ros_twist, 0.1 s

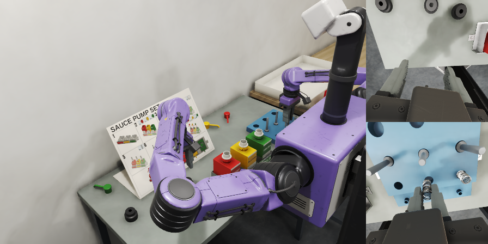R 388 -384 79, 1 0 -100, -2 -100 0, 18. L 387 290 219, 0 0 -100, -26 -97 0, 68. Base. Camera -245 817 925, 63 -56 -54, -69 -72 -7

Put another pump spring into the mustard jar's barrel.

right_twist: {linear: {x: 0.000, y: 0.169, z: 0.141}, angular: {x: 0.00, y: 0.00, z: 0.00}}
right_gripper: {position: 0.013}
left_twist: {linear: {x: 0.000, y: 0.000, z: 0.000}, angular: {x: 0.00, y: 0.00, z: 0.00}}
left_gripper: {position: 0.068}
cmd_vel: {linear: {x: 0.000, y: 0.000}, angular: {z: 0.00}}
